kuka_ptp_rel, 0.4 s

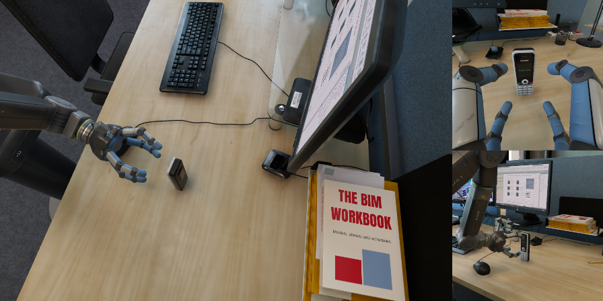R joints 34 42 46 144 19 -78 105, 521 26 112, 95 -16 -27, -31 -67 -68, 90, tips 0 -53 147, 53 0 147, 0 53 147, -53 0 147. Camera 756 -160 739, -7 40 -92, 97 24 3

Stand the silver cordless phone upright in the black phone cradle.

PTP_REL {A1 -1.38, A2 3.94, A3 -3.68, A4 -2.90, A5 -6.58, A6 -2.96, A7 0.61}
GRIP(90.7)
